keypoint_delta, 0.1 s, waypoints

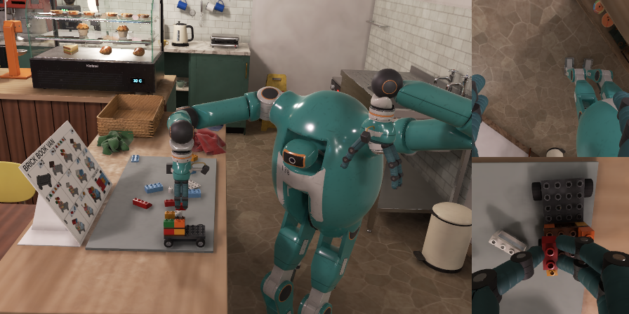R -137 677 1211, 0 100 -1, 7 -1 -100, 10, tips 0 -14 145, 12 13 146, -12 13 146. L 372 467 1037, 0 100 0, -72 0 69, 126, tips 0 75 145, 12 -74 147, -12 -74 147. Base. Camera 807, 2 39 92, 100 -5 0

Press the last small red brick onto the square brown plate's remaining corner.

R499514505500501480500499500t500518491i500487494m500485494 L499500501502501499502500499 B500500500
